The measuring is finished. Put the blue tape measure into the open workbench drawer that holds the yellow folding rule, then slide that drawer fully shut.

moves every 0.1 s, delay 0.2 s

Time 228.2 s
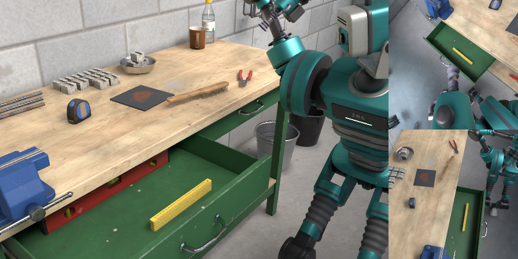C528 R537552463431570481478505598040e544538534

hold
R493504502501500500500
R483509506502500500500
R471516511504501500500
R461521514505501500500
R456523516506501500500
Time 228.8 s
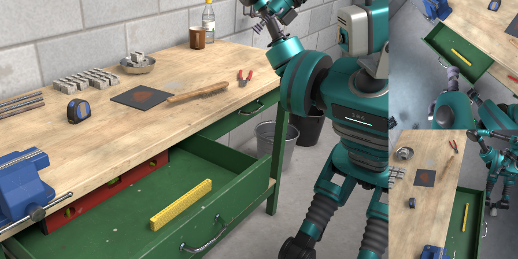C528 R530556465431570484479502598040e540542537

R455524517506501501500
R455524516506501501500e485523516
R455524516506501501500
R455524516506501501500
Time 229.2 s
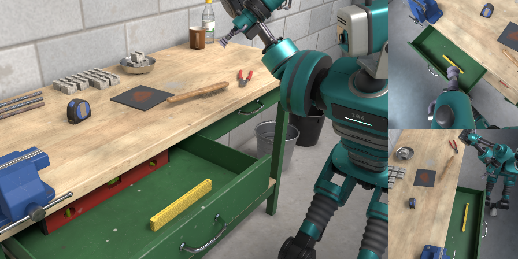C528 R510567473430571491480493598040e531552544

R455524516506501500500
R455524516506501500500
R455523516506501501500
R455523516506501501500
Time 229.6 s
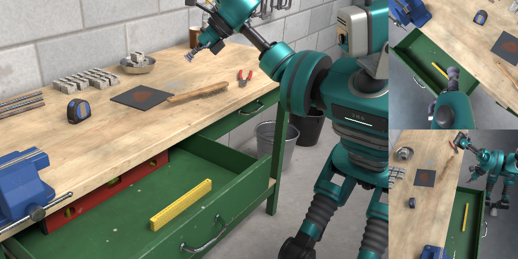C528 R490577480430572498481484597040e524563548

R455524517505501501500
R455524516505501501500
R455525516506501501500
R456526516506501501500
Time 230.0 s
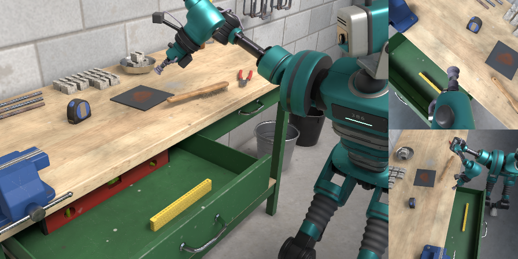C528 R470588488430571505483476595040e520574551

R456527516506501501500
R456527515506501501500
R457528515506501501500
R458529515506501501500
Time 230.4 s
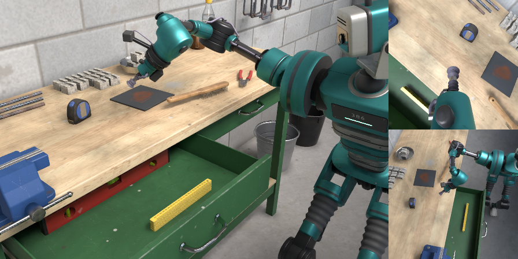C528 R451600495430570513484467593040e517579549

R458530515505501501500
R460528513505500501500
R464526512505500501500
R471521509504500501500
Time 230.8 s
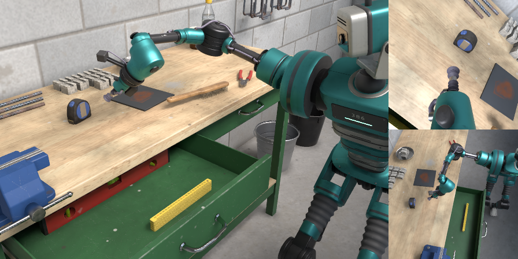C528 R433614502430568520485458590040e513579544

R478515507502500501500
R486508503501500501500
R494502501
hold
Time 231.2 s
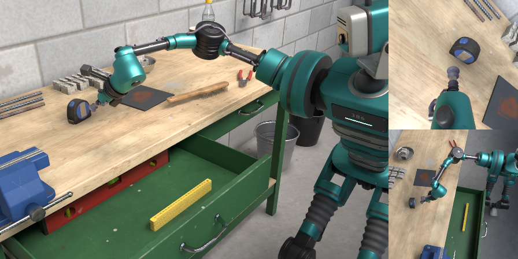C528 R423621505430567524486454588040e510579537

hold
R499501499
R496505500
R492509500
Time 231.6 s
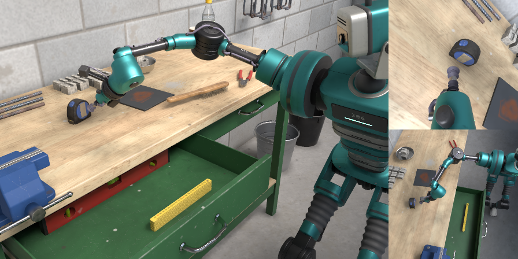C528 R423621505429567523486454588040e510579537

R487513501
R483516501
R481516503
R481514506
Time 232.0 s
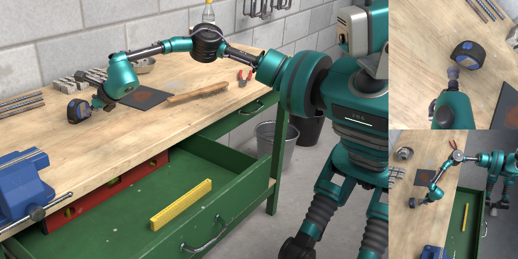C528 R418627505429567524486454588040e507581532

R482508505501500500500
R484503503
R485500503502499500500
R486500504502499499500
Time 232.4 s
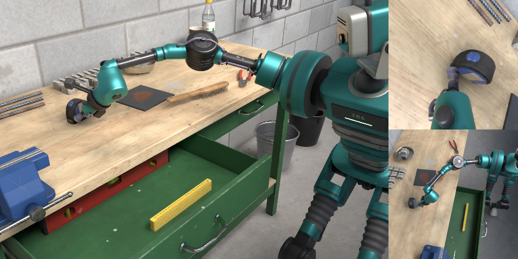C528 R410631507430567524486453587040e504585525

R488500505
R490500505502500500500
R493500505
R496498502500499500500
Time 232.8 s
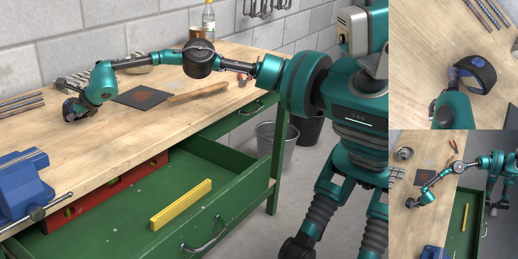C528 R404631510430567526485451586040e502589519

R501492496498497499500
R506483491496494498500
R512473493493491497500
R517466500491489496500
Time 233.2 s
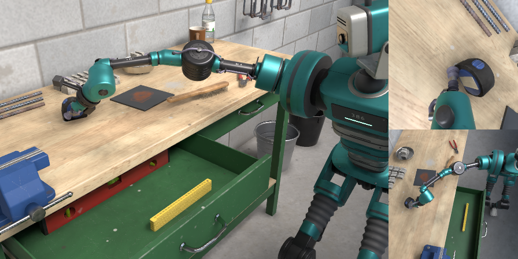C528 R405627508430568521480454586040e503588521

R521469513490488496500
R523477523490487496500
R522487528491488496500
R519494528493490497500
